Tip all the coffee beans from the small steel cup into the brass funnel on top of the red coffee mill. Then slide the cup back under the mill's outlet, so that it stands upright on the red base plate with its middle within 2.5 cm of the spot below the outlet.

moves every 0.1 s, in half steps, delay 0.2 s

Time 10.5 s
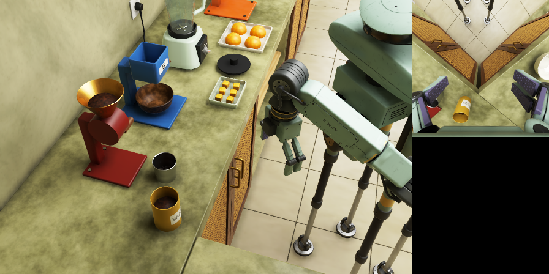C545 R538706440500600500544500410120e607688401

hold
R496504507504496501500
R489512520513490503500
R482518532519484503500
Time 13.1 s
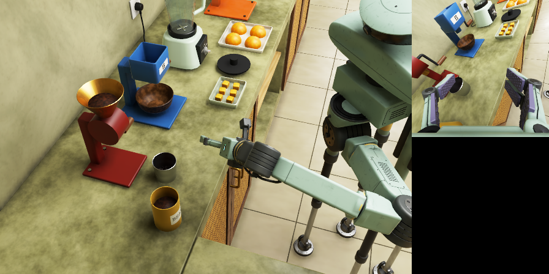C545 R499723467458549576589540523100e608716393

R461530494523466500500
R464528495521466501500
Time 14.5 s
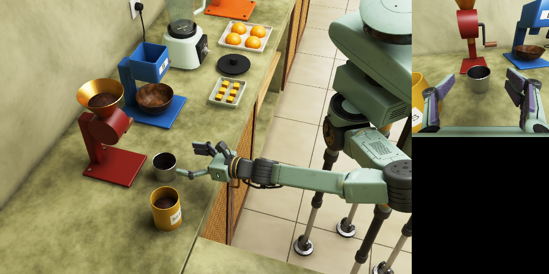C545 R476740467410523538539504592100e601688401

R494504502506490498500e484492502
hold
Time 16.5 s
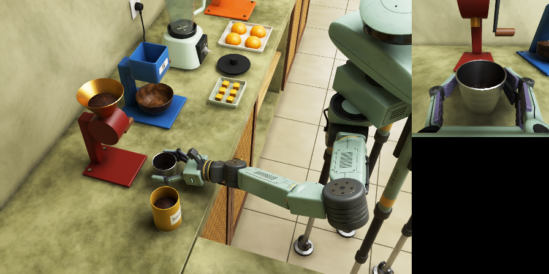C545 R456756474408523532533500595081e572703399

hold
hold
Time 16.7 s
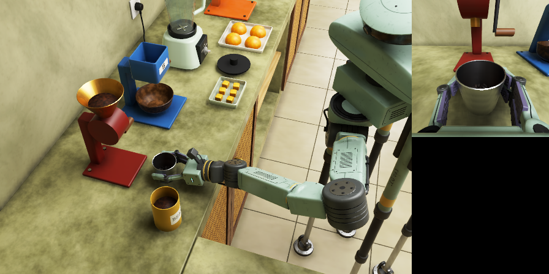C545 R456756474408523532533500595070e572703399

hold
hold
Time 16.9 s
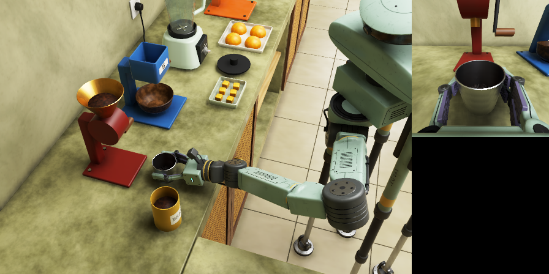C545 R456756474408523532533500595070e572703399

hold
R501478502
R498452507
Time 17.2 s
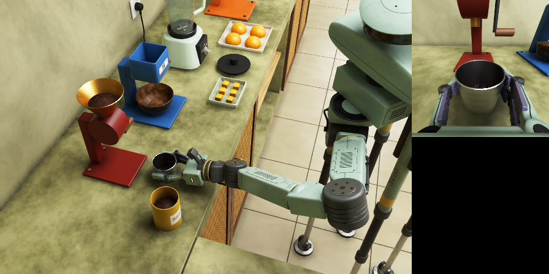C545 R456756474408523532533500595070e572703399

R496428516500498500500e506452515
R492412523500496500500e504458515
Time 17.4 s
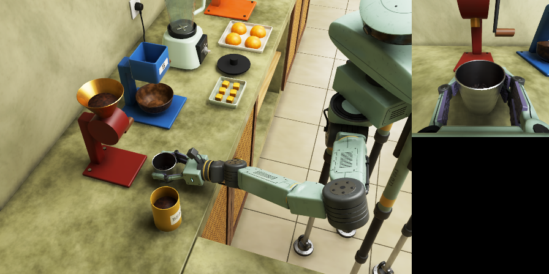C545 R456753474408523532533500595070e572699400

R489402534501492502500e495456520
R489398542501488502500e485452527
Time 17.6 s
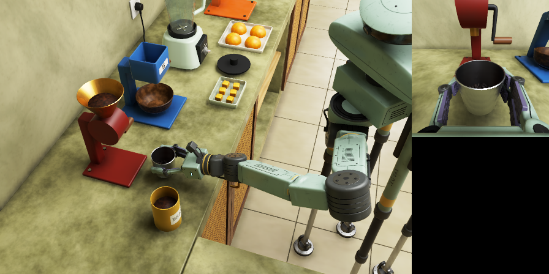C545 R455745476408523531532500595070e573694401

R489394553502486501500e475454532
R492396554504484499500e469466531
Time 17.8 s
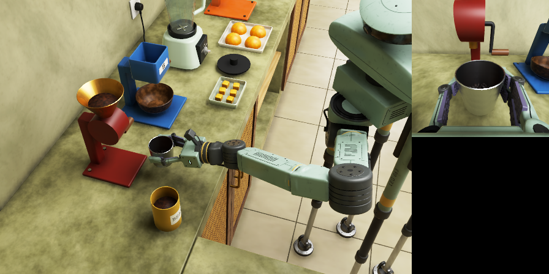C545 R454735480407522528529500596070e571688404

R492396554510482499500e459484526
R490396555514480498500e446504521
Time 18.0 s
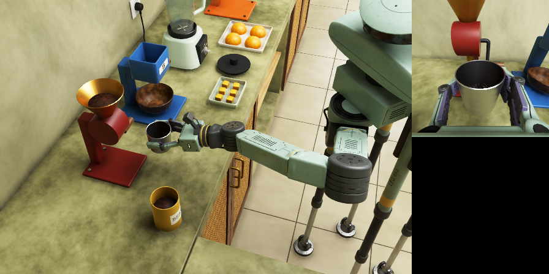C545 R453724485405522523524499597070e569684408

R487396551520480499500e429522521
R485398550522480498500e414534526
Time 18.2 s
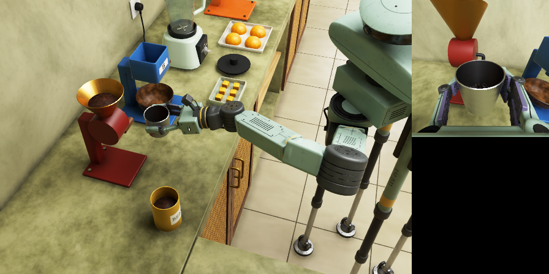C545 R452713491404522518517495598070e563684410

R479398545525480499500e402540537
R470398543529480500500e393546550
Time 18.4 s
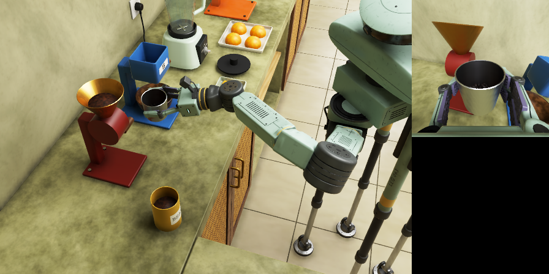C545 R451702496403522512510487599070e555687413

R459402538532480502500e395546562
R445404534536480503500e410522572
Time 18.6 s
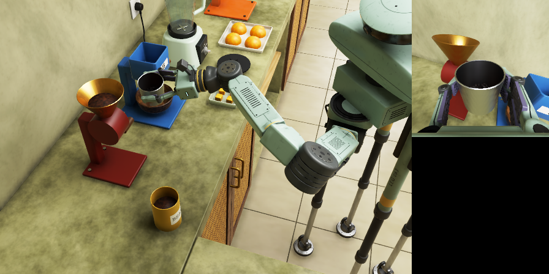C545 R448691501403522507502479598070e544691417

R434416522536484505500
R425430512537488506500
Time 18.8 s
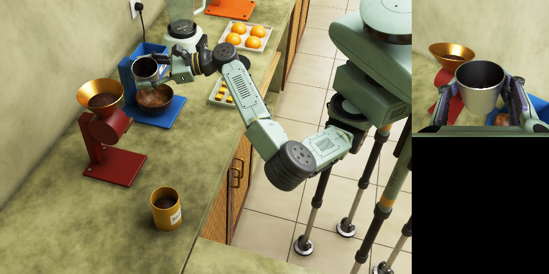C545 R444681505402522503496467594070e534694425

R417452500537490506500
R414474488535494507500
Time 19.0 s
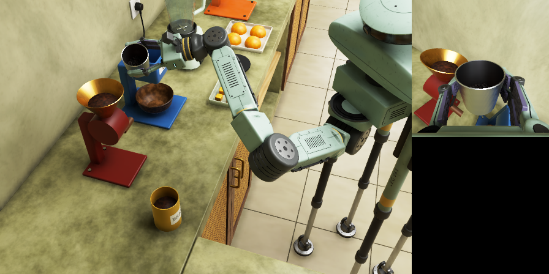C545 R438675507402521501491458590070e531694429

R424492481529498507500
R438504478524500506500
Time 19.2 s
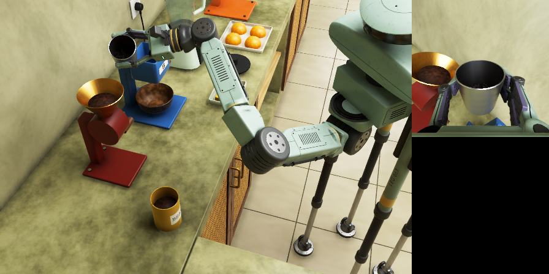C545 R428669507402520500488443582070e525696436

R455510479518500505500
R468512482512500505500
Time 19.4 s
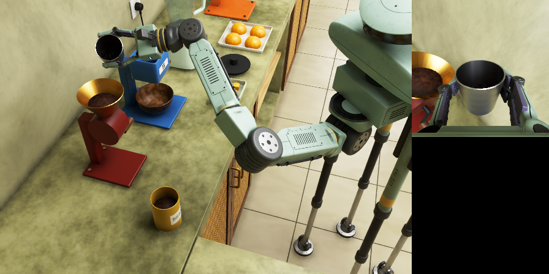C545 R420668505402518501489435575070e523699437

R483506490507500502500
hold
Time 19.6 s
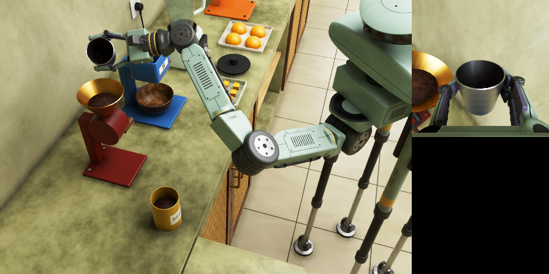C545 R416670503401517502490431571070e522702437

hold
hold
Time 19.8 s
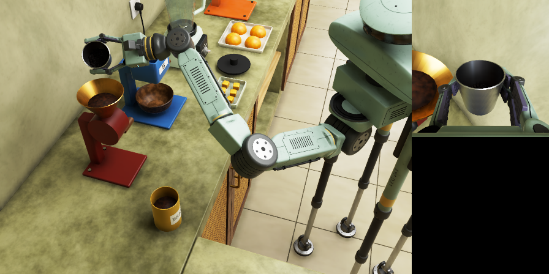C545 R414670502401516502490429570070e522703437

hold
hold
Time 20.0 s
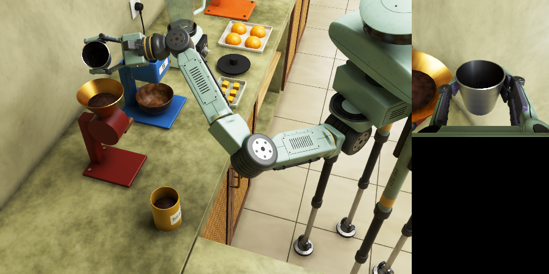C545 R414670503401516502490429570070e522703437

R502496499513500503500
R501494498528500505500
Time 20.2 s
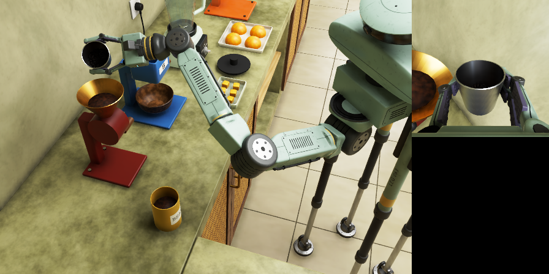C545 R414670502401516502490429570070e522703437

R500494494536500505500
R500492492537500506500
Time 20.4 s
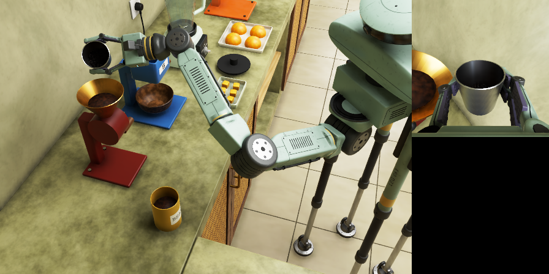C545 R415670502401515503491425565070e521705436

R501492489539500506500e498530492
R503492487541500505500
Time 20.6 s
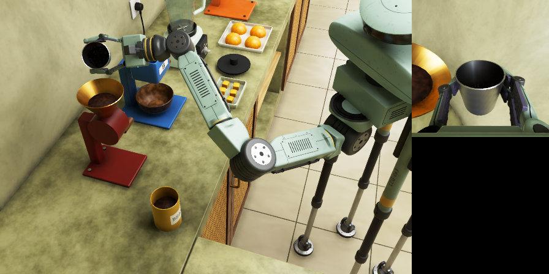C545 R415669502401513505492417555070e521709436

R502494485539500506500
R503494487539500508500
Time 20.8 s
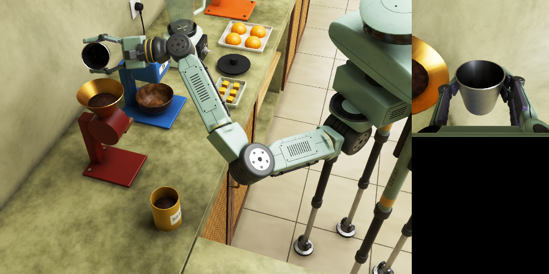C545 R415668501401510506494411546070e521710435

R503496487541500505500
R502498485539500506500
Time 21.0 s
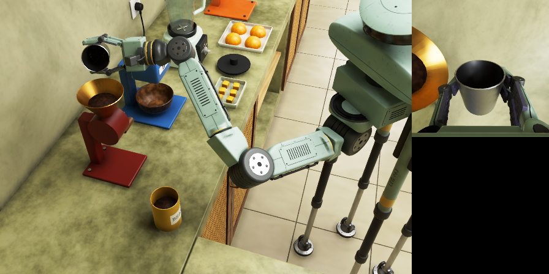C545 R415668499401507508496404529070e520716434

R502498485537498506500
R500500485537498506500
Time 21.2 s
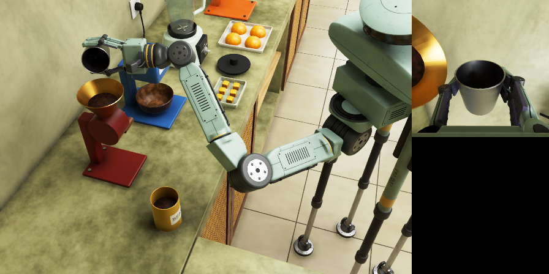C545 R415667498400504509497402518070e520719435

R501498487536500505500
R503500487533500506500
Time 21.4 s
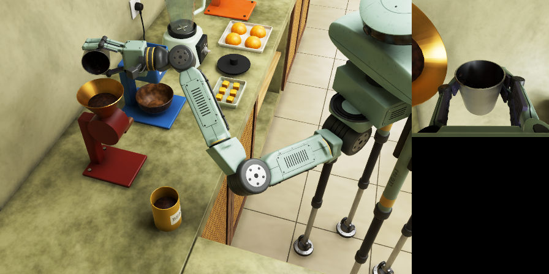C545 R416667496400500508500400501070e519725435

R503500487530500504500
R501500487530500504500
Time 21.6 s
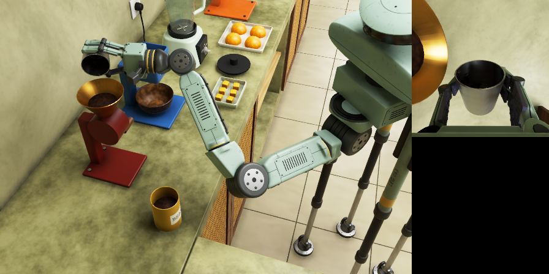C545 R416667494400497508502401489070e518729436

R501500487530500504500
R503500487528500505500
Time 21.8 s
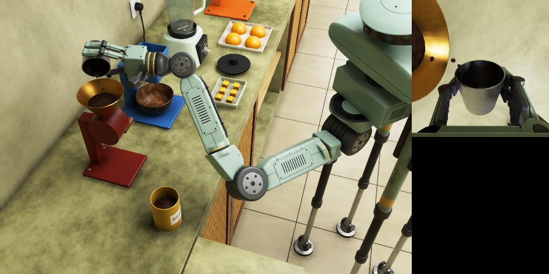C545 R416667493400495508503402481070e518731436

R503502487530500504500
R502502485530500504500
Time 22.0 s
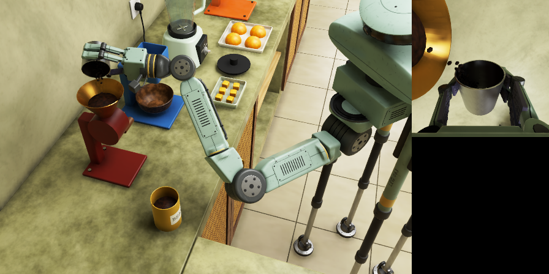C545 R416667492401493507505406467070e518736438

R502502485528500505500
R502502485528500505500
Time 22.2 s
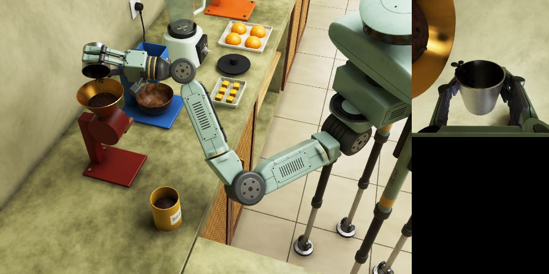C545 R416667490401490507506410457070e517740439

R503502487528500505500
R501502489526500503500
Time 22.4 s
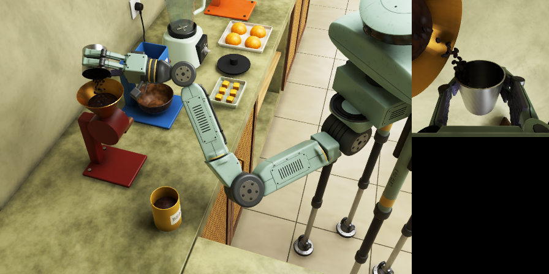C545 R416668489401488506507415448070e517743441

R500502494515500502500
hold
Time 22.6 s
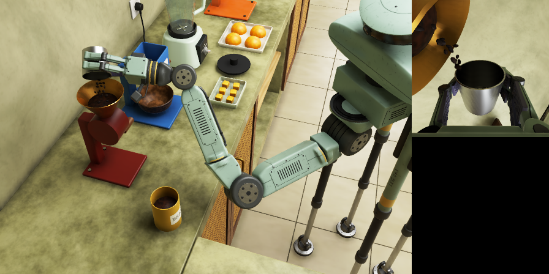C545 R417668487401486504508420440070e517746442

R500500500
hold
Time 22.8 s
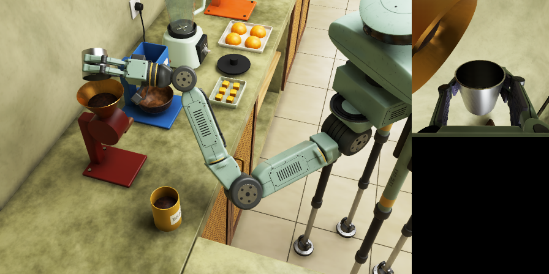C545 R417668487401486504509423436070e517747443

hold
hold
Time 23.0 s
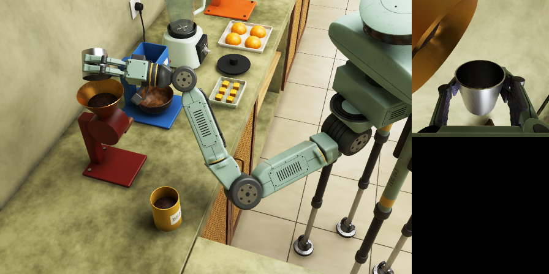C545 R417668487401485504509423436070e517747443

hold
R519488503487500499500e505480482
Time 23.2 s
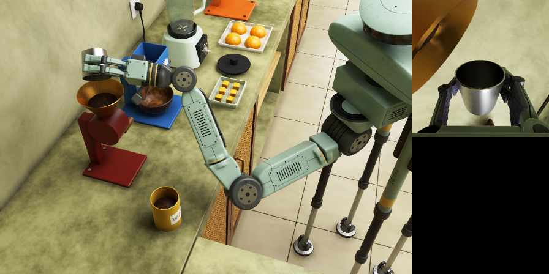C545 R417668487401486504509423436070e517747443

R539476508474500497500
R553474511465500495500
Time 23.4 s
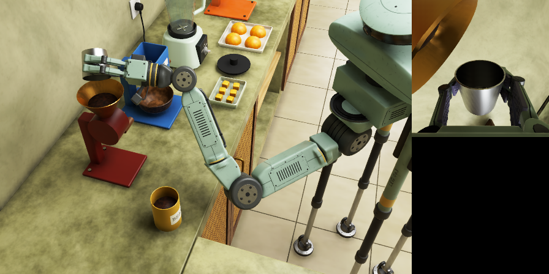C545 R417668487401486504509423436070e517747443

R553482512463500494500
R553492511461500494500
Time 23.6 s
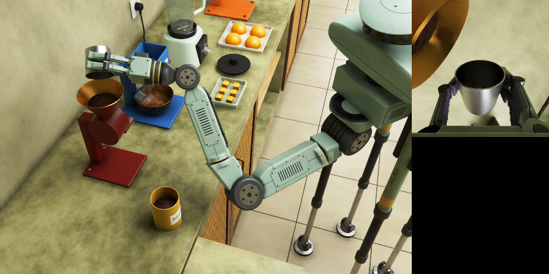C545 R422665488401487505508416446070e518741438

R553498511461500494500
R553506511459500495500
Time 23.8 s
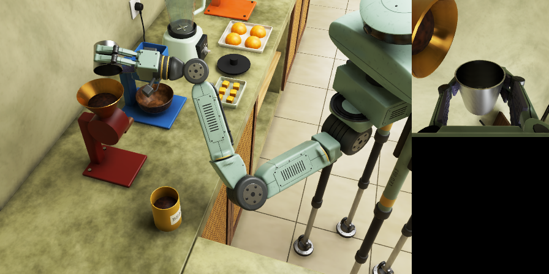C545 R427664489401490507506410458070e520737434

R548514510461500494500
R543522505461500494500
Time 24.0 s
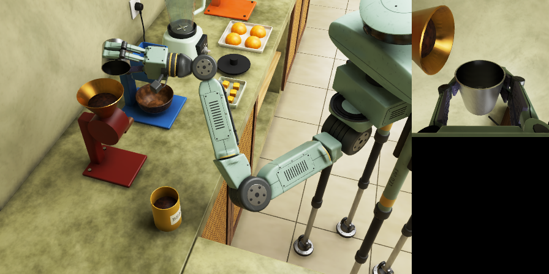C545 R433664490401493508505404472070e522734430

R538528504461502492500
R534532503463502494500
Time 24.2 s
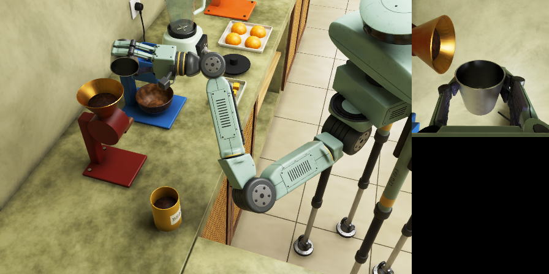C545 R438666491400496508503401486070e525732426

R534538503461502494500
R529544500461500494500e532484464
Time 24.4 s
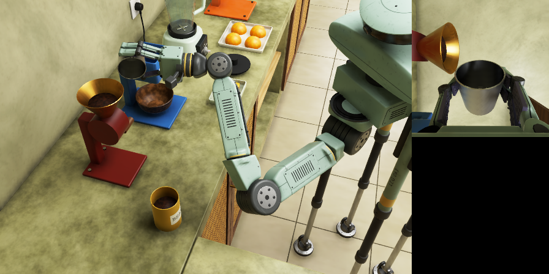C545 R442669491400500509500400500070e528730423

R524548498461500494500
R520552497461500494500
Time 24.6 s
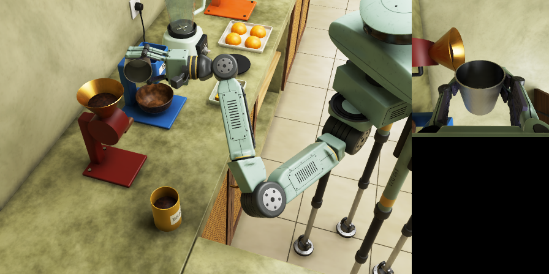C545 R445673491400502510499401514070e531729419

R517556495461502494500
R515562494461502494500
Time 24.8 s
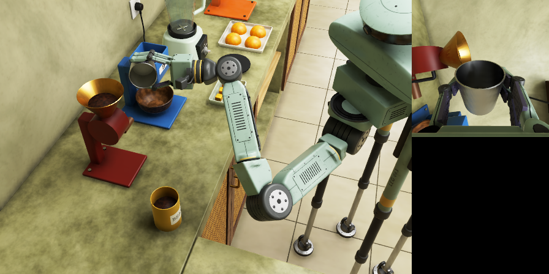C545 R447677491401505509498403524070e533728418

R512564492461500494500
R508566492461500494500
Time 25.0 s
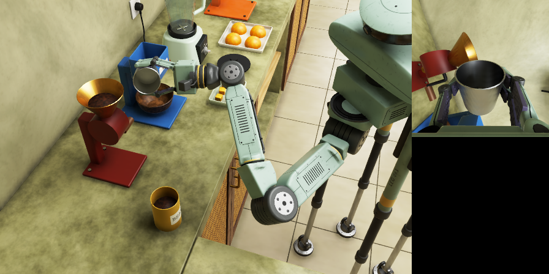C545 R450684491401509508496409541070e537728413

R506568490461500494500
R504570491463502494500
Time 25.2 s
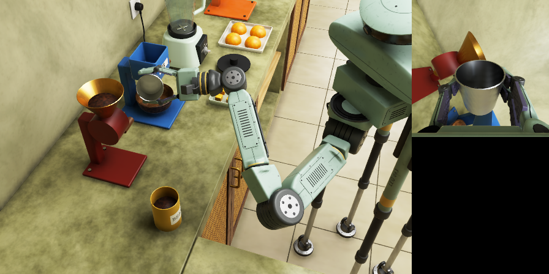C545 R451691490401511507494416553070e540728411

R504570491463502494500
R502572491461502494500
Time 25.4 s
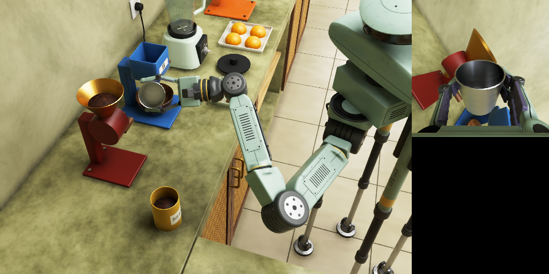C545 R451698489401514505493424565070e543728409

R501574489461500494500
R500574492462500496500e516488489
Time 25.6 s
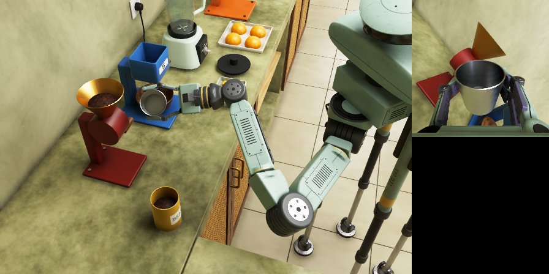C545 R452706488401517504492434575070e545727407

R500574492462500496500e514486490
R498574492461502494500e509482495
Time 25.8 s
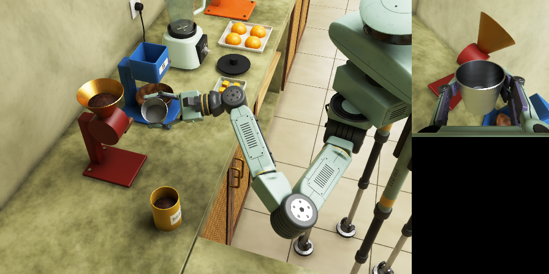C545 R452711487402518502491442581070e546727407

R496574493461500494500
R490574494462500496500
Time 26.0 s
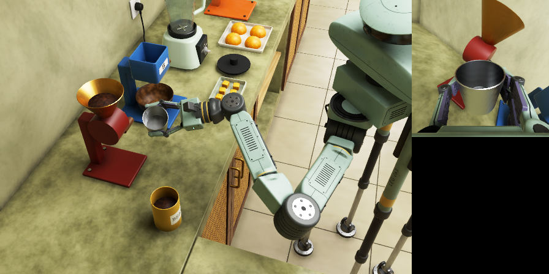C545 R452721486402520499491458590070e548725405

R487570497462500496500
R477572498461500494500
